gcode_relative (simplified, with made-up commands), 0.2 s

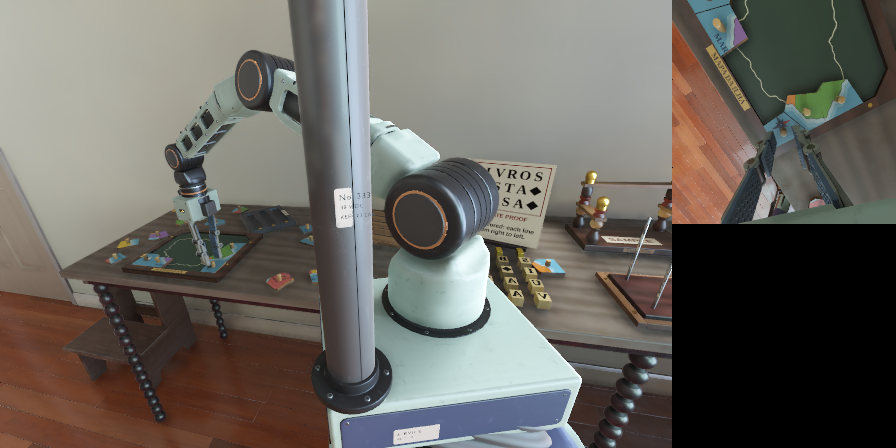R 479 466 60, 1 0 -100, 84 -55 0, 30. Base. Camera -330 155 488, 91 -5 -42, -9 -99 -7

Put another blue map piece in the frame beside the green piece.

G91 G1 X-3.2 Y-17.1 Z17.8 A0.0 B0.0 C0.0 S70.0
